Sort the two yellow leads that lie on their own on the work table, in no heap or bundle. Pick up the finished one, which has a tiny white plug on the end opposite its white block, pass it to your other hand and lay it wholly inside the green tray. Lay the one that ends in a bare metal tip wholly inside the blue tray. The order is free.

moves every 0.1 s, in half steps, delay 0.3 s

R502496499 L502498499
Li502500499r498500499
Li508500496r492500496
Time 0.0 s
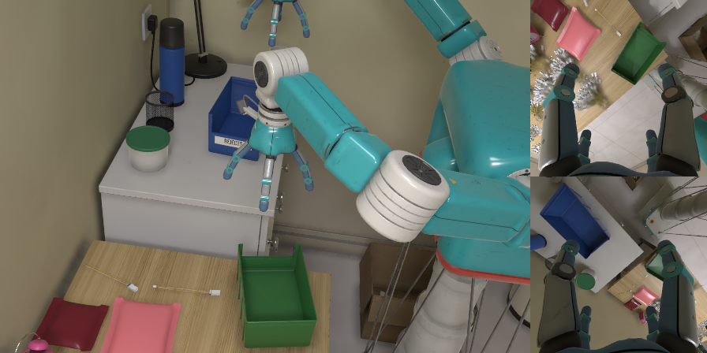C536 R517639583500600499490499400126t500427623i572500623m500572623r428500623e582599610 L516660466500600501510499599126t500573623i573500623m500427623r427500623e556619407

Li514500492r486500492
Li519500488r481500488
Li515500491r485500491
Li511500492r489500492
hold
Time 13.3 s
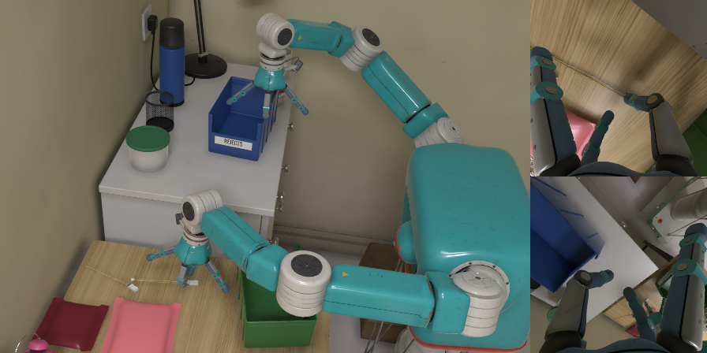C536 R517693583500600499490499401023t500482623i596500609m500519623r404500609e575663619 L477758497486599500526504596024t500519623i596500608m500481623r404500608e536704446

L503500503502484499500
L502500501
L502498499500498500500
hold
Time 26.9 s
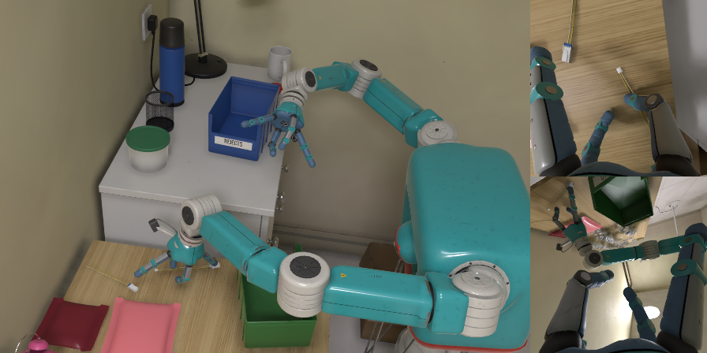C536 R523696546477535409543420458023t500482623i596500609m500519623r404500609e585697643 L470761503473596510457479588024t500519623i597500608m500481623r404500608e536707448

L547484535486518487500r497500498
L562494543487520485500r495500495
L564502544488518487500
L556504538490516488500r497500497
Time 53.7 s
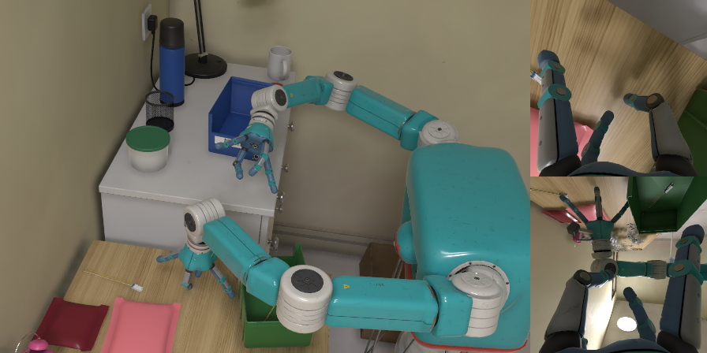C536 R506703529478538410567439458024t500481623i595500610m500519623r405500610e567699627 L481758496491599510543495590024t500519623i592500612m500481623r404500608e536704437

hold
hold
L494492500503496503500
L481484499507494509500
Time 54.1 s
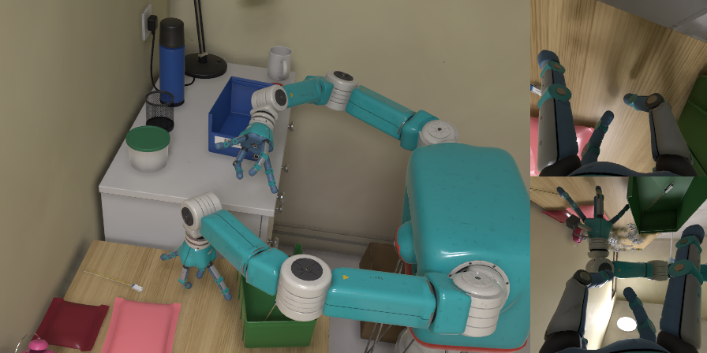C536 R506703529478538410567439458024t500481623i595500610m500519623r405500610e567699627 L481759496494600504555500584024t500519623i592500612m500481623r404500608e536704443

L462472496513488515500
L447464496519482522500
L434456495524476527500
L426454496528474532500
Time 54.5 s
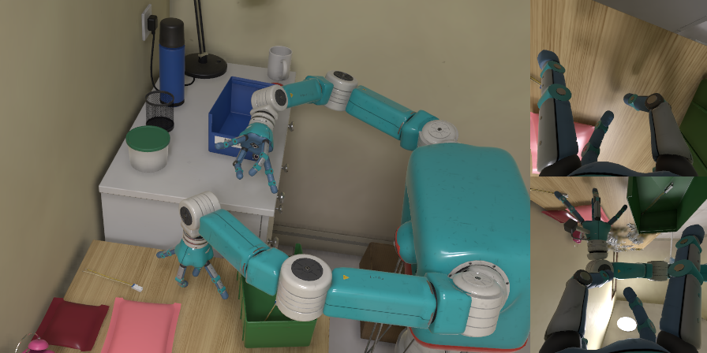C536 R506703529478538410567439458024t500481623i595500610m500519623r405500610e567699627 L479757496491599506553499585024t500519623i592500612m500481623r404500608e536703443

L428458493528472534500
L433466490528472532500
L439476490528474532500
L445482490526472534500
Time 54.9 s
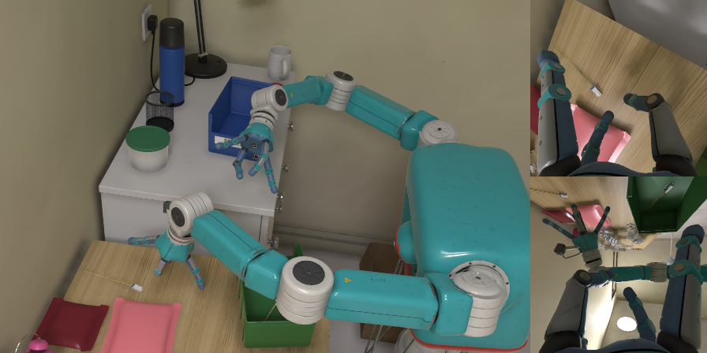C536 R506703529478538410567439458024t500481623i595500610m500519623r405500610e567699627 L464749496470593520538493592024t500519623i592500612m500481623r404500608e536701439

L451486489526472534500
L454488490526474532500
L460492490524478527500
L467494493521480523500
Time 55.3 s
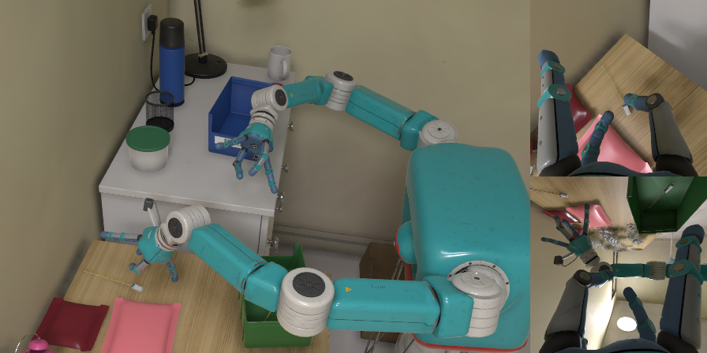C536 R506703529478538410567439458024t500481623i595500610m500519623r405500610e567699627 L449743494444578529521480596024t500519623i592500612m500481623r404500608e536703434

L475494492516484520500
L482496495513488515500
L487496497509492510500
L493496498506494507500
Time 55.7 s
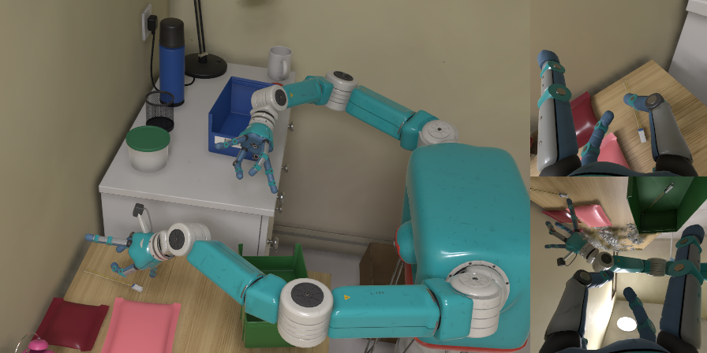C536 R506703529478538410567439458024t500481623i595500610m500519623r405500610e567699627 L439741492423557529509464593024t500519623i592500612m500481623r404500608e537707431

L498496499
hold
hold
hold
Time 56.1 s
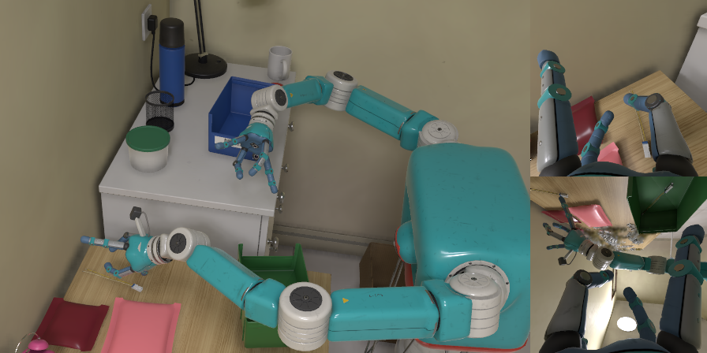C536 R506703529478538410567439458024t500481623i595500610m500519623r405500610e567699627 L436741491418550528507459591024t500519623i592500612m500481623r404500608e537710431

hold
L501498496
L500500492
L497502490
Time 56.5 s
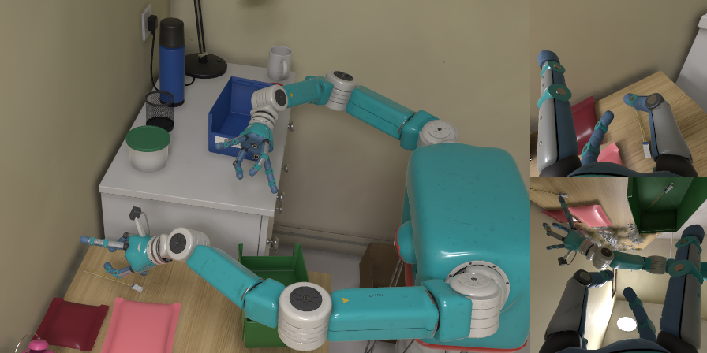C536 R506703529478538410567439458024t500481623i595500610m500519623r405500610e567699627 L436741491418550528507459591024t500519623i592500612m500481623r404500608e537710432

L498502492
L498502494
L498500492
L498500492
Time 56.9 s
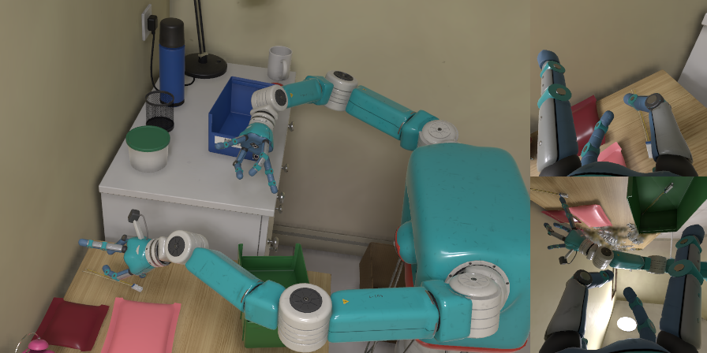C536 R506703529478538410567439458024t500481623i595500610m500519623r405500610e567699627 L435741489418550528507459591024t500519623i592500612m500481623r404500608e537710431

L500500492
L500502492
L498502492
L498500492
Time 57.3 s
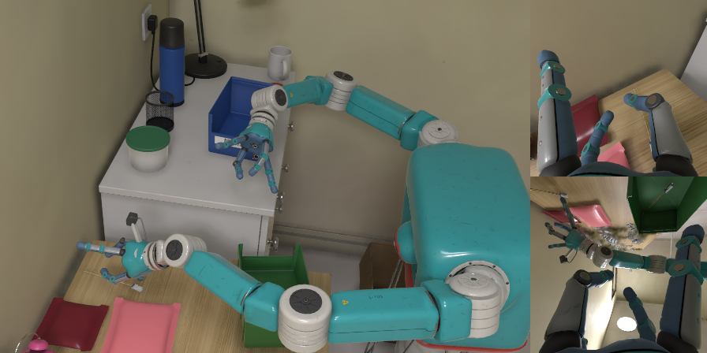C536 R506703529478538410567439458024t500481623i595500610m500519623r405500610e567699627 L434742488418550528507459591024t500519623i592500612m500481623r404500608e537711431

L498500494
L500502494
L501506498
L502506499
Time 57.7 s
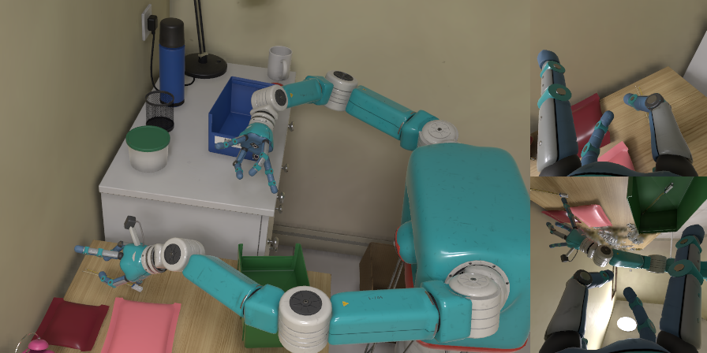C536 R506703529478538410567439458024t500481623i595500610m500519623r405500610e567699627 L434743486418550528507459591024t500519623i592500612m500481623r404500608e537711430

L502506501
L502496499r501500501
hold
L500496500r499500500
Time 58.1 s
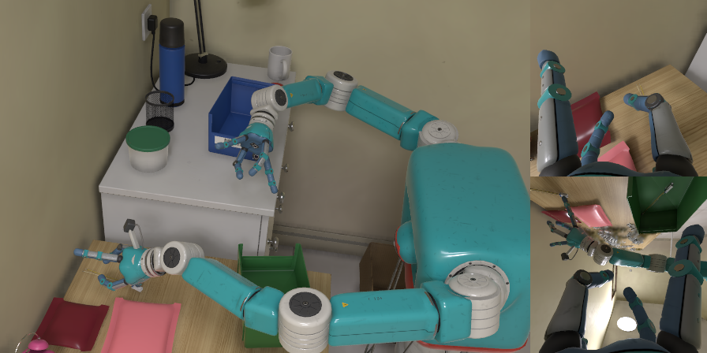C536 R506703529478538410567439458024t500481623i595500610m500519623r405500610e567699627 L434745486418549528507459591024t500519623i592500612m500481623r404500608e537712430

hold
hold
hold
Lr499500499
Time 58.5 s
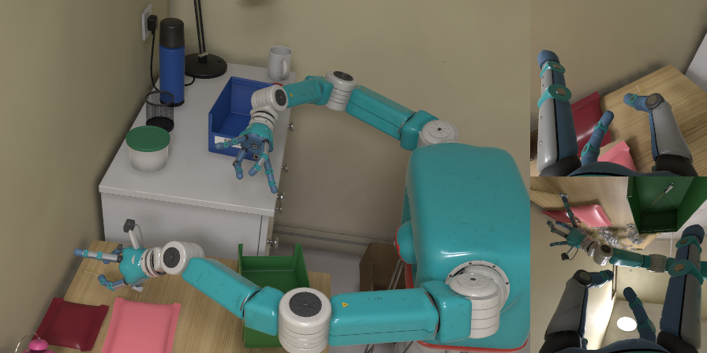C536 R506703529478538410567439458024t500481623i595500610m500519623r405500610e567699627 L434745486418550528507459591024t500519623i592500612m500481623r404500608e537712430

L502498499
L502502499
L502504499r499500499
hold
